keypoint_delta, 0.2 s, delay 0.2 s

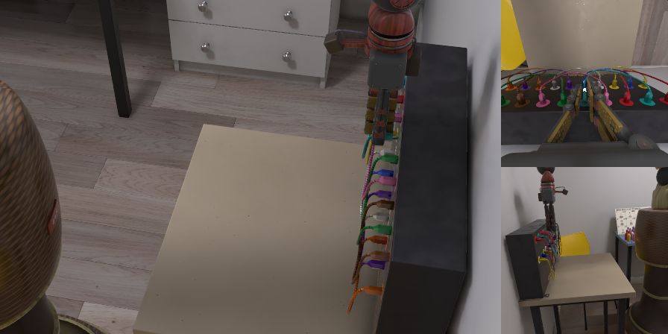R 200 855 884, 3 100 0, 17 0 99, 12. Camera 1878, -1 73 69, 100 1 0

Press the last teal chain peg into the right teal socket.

R514498497502500512498500488
